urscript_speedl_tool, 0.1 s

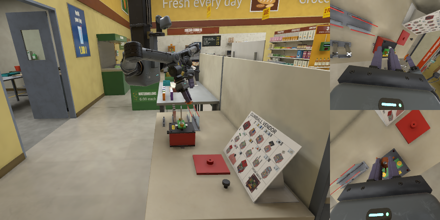R 146 325 1171, 40 89 -21, -46 0 -89, 21. L 204 289 1444, 13 82 -55, 19 -57 -80, 20. Base. Camera 631, -1 32 95, 100 3 0

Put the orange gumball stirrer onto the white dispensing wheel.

speedl(in_tool([-0.148, 0.043, -0.056, 0.11, -0.01, -0.23]), a=5) # right
rq_move(254) # right
speedl(in_tool([0.000, 0.000, 0.000, 0.00, 0.00, 0.00]), a=5) # left
rq_move(200) # left
set_base([0.000, 0.000, 0.00])
